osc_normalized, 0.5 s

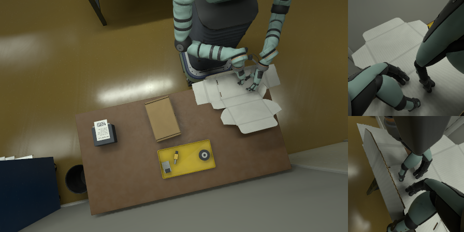R 390 -2 745, -23 -10 -97, 89 39 -25, 76, tips 13 -4 104, 18 86 105, 4 85 105. L 451 52 737, 2 -38 -92, -99 11 -7, 43, tips 13 -12 105, 18 -68 106, 3 -68 105. Base. Camera 706 -438 1975, -13 3 -99, 22 97 0

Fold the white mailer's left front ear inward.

[0.005, 0.001, -0.003, 0.000, 0.000, 0.000, -0.92, 0.008, -0.001, -0.001, 0.000, 0.000, 0.000, -0.003, 0.007, 0.002, -0.053, 0.191, 0.262, -0.239, -0.224, -0.036, -0.40, 0.062, -0.033, 0.009, 0.000, 0.000, 0.000, 0.000, 0.000, 0.000, 0.000, 0.000, 0.000]
